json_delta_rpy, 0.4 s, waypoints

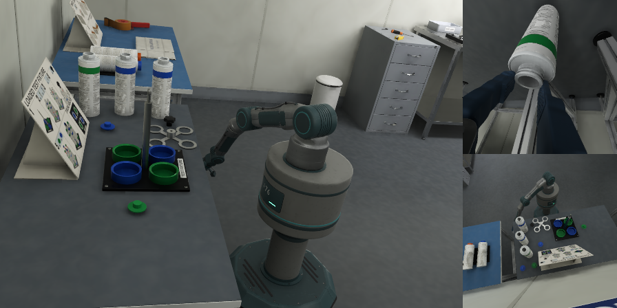R 149 -725 290, 30 -53 -79, 88 48 1, 43. Base. Camera 1097 1118 1584, -48 -74 -48, -87 47 15

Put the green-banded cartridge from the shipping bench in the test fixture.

{"arm": {"position": {"x": -0.2, "y": 0.3, "z": 110.0}, "rotation": {"roll": -0.1, "pitch": 0.1, "yaw": 0.0}, "grip": 0.38}}
